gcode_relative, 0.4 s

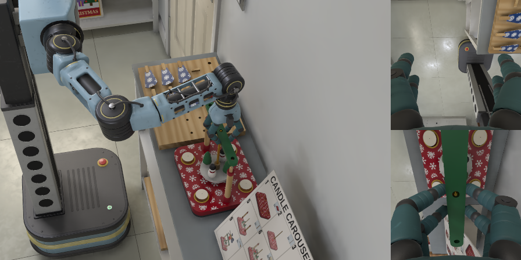R 481 -454 233, 0 -1 -100, 100 5 0, 21, tips 19 -18 130, 19 18 131, -19 19 131, -19 -18 131. L 402 254 320, 0 0 -100, 0 -100 0, 112, tips 19 66 131, 19 -66 131, -19 -66 131, -19 66 131. Base. Camera 125 -1450 1475, 17 63 -76, 97 -22 4

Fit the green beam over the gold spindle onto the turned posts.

T1 G91 G1 X-1.1 Y0.8 Z-9.2 A0.0 B0.0 C0.0 S5.5
